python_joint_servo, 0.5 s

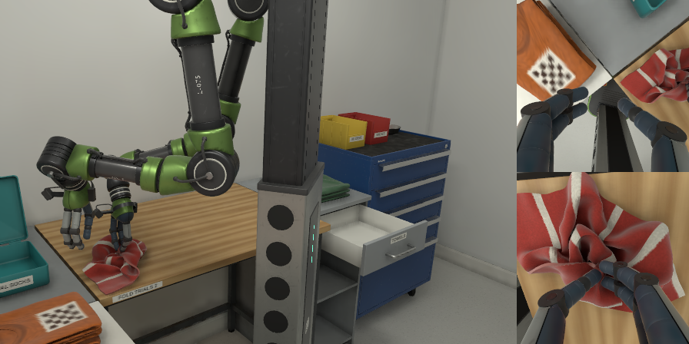R joints -20 7 67 33 -96 49, 410 -34 858, 5 5 -100, 83 -55 2, 0, tips 0 -10 146, 12 4 147, -12 4 147. L joints 12 -16 113 40 -96 93, 363 208 993, 0 0 -100, 18 -98 0, 38, tips 0 28 145, 12 -27 147, -12 -28 147. Torso joints 841. Base. Camera -347 1121 1497, 26 -92 -28, -96 -28 3
right.servo_j([-0.348, 0.119, 1.168, 0.572, -1.670, 0.852])
right.gripper.move(0.000)
right.move_thumb(0.000, -0.010, 0.146)
right.move_index(0.012, 0.004, 0.147)
right.move_middle(-0.012, 0.004, 0.147)
left.servo_j([0.205, -0.286, 1.981, 0.702, -1.679, 1.630])
left.gripper.move(0.038)
left.move_thumb(0.000, 0.028, 0.145)
left.move_index(0.012, -0.027, 0.147)
left.move_middle(-0.012, -0.028, 0.147)
torso.move(0.841)
base.move(0.000, 0.000, 0.000)

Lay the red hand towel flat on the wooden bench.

right.servo_j([-0.344, 0.039, 1.372, 0.609, -1.708, 0.991])
right.move_thumb(0.000, 0.015, 0.132)
right.move_index(0.012, -0.015, 0.137)
right.move_middle(-0.012, -0.016, 0.137)
left.servo_j([0.173, -0.292, 1.950, 0.698, -1.623, 1.644])
left.gripper.move(0.039)
left.move_thumb(0.000, 0.029, 0.146)
left.move_middle(-0.012, -0.027, 0.147)
